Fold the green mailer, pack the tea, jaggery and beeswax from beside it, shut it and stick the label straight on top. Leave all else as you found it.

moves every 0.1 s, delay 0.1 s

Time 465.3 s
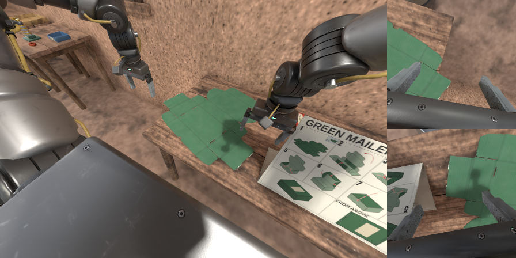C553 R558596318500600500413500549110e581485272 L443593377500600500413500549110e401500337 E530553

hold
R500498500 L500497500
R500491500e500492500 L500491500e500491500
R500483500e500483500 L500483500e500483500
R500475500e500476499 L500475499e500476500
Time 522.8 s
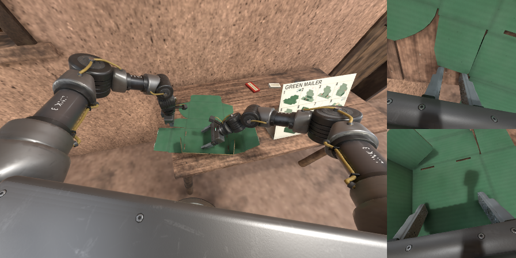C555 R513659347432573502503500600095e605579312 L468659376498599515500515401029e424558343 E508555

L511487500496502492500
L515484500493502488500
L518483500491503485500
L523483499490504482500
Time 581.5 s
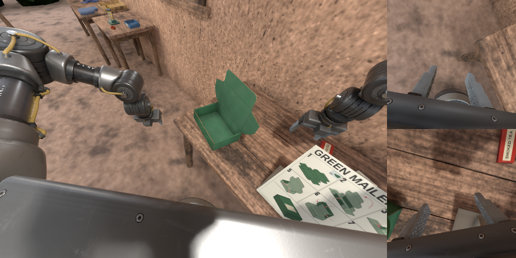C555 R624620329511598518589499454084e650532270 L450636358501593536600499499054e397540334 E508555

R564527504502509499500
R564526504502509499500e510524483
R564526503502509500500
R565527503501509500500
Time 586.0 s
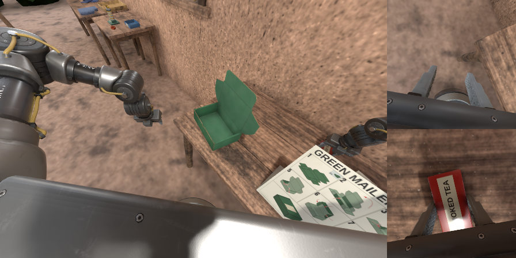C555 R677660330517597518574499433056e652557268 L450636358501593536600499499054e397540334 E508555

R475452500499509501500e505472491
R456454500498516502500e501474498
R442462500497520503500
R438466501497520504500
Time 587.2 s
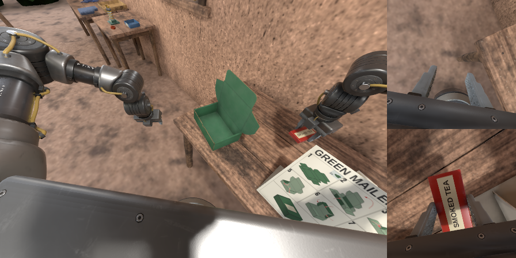C555 R613616329516599505532499405055e639524285 L450636358501593536600499499054e397540334 E508555

R436483484498500500500e466475528
R436492478498497500500e465484529
R436497473496495499500e456480532
R436499470494494498500e444477535
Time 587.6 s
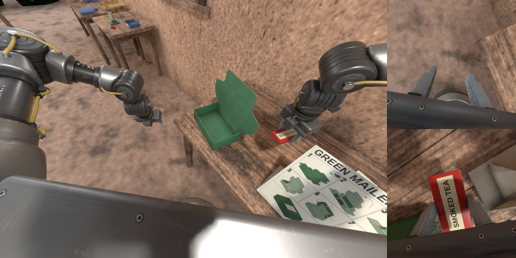C555 R591612323517599504534498406055e629517293 L450636358501593536600499499054e397540334 E508555

R437501471492494497500e438482536
R438503476490494497500
R444508491493495498500
R452515511500497499500
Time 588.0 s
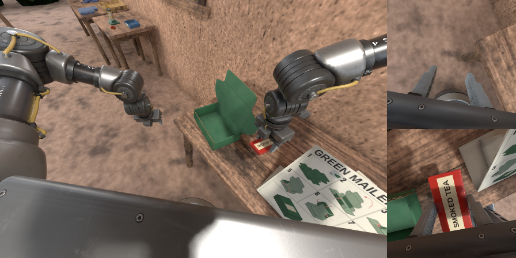C555 R565613313522597495541486410055e600511310 L450636358501593536600499499054e397540334 E508555

R460523532508498500500
R467528547513499501500e462523520
R470530555512500501500e466524517
R472532558507501500500
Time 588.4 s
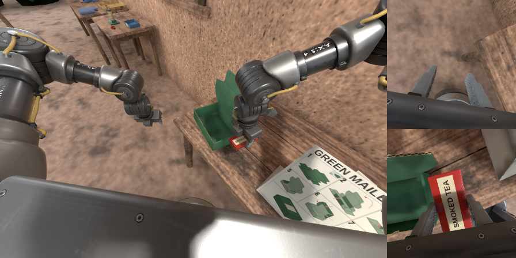C555 R550623329521597508543498410055e584519319 L450636358501593536600499499054e397540334 E508555

R472531557503502500500
R472532557502502500500
R478525545
R489513523
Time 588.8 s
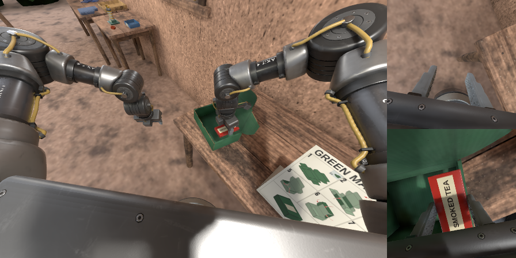C555 R540635350522597509540499409055e570532323 L450636358501593536600499499054e397540334 E508555

R497503507501500500500
hold
hold
hold
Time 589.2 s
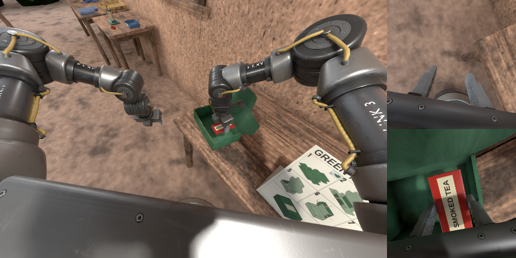C555 R539636352522597510540500409055e568533324 L450636358501593536600499499054e397540334 E508555

hold
hold
hold
hold
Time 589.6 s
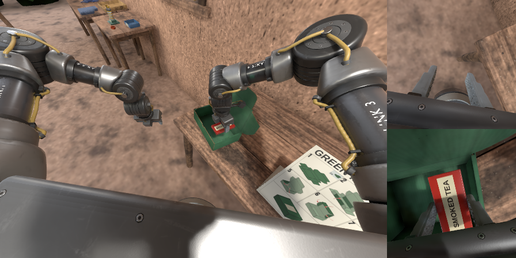C555 R539636352522597510540500409055e568533324 L450636358501593536600499499054e397540334 E508555

R500514500
R500528499
R500536498
R500534499
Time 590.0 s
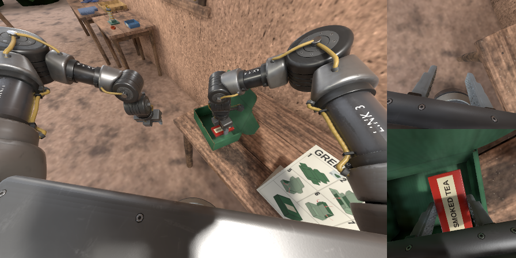C555 R539645352522597510540500408055e567540325 L450636358501593536600499499054e397540334 E508555

R500532499
R500528498e500528501
R500522499e503526500
R500518500500500500506e503521499
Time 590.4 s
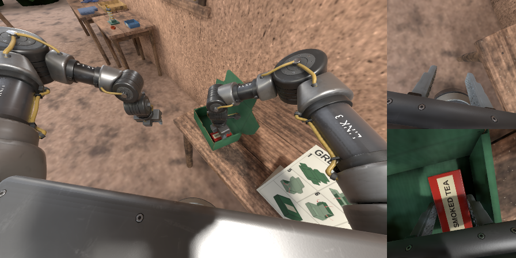C555 R539656351522597510540500409055e567551325 L450636358501593536600499499054e397540334 E508555

R500510500
hold
R500499500
hold
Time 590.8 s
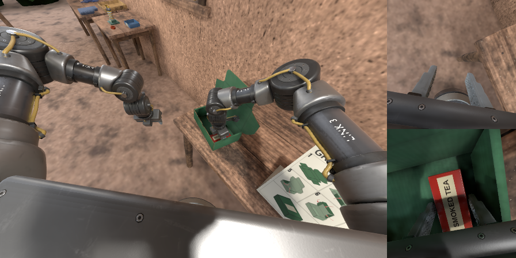C555 R539659352522597510541500409061e567554325 L450636358501593536600499499054e397540334 E508555

hold
hold
R500474500
R500448499
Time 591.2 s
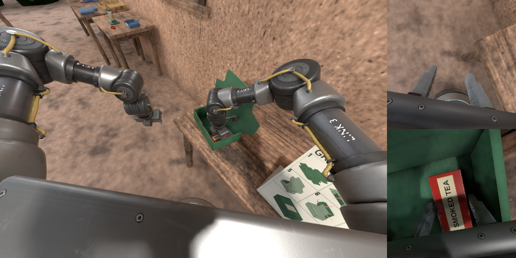C555 R539658351522597510541500409061e567554325 L450636358501593536600499499054e397540334 E508555

R502433495500502501500
R506439485500504501510e515450495
R515452470500508501500e520452492
R522462455499512501500e526452488
